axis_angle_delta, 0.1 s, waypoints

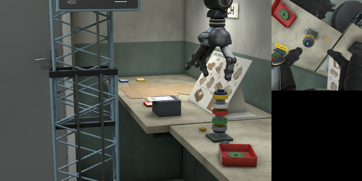R 453 465 255, -2 0 -100, -89 -45 2, 84, tips 0 -61 176, 30 121 160, 0 46 178, -30 125 157. Base. Camera 1917 -150 511, -96 20 -20, 20 98 -1

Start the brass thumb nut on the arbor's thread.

position: -2.7 -0.6 -0.3; rotation: 0.01 -0.02 1.00 16.7; gripper: 6.5; thumb: 0.0 1.0 0.0; index: 0.0 0.3 -0.3; middle: 0.0 -1.2 0.0; ring: 0.0 -0.1 0.1
base: 0.1 0.0 0.0
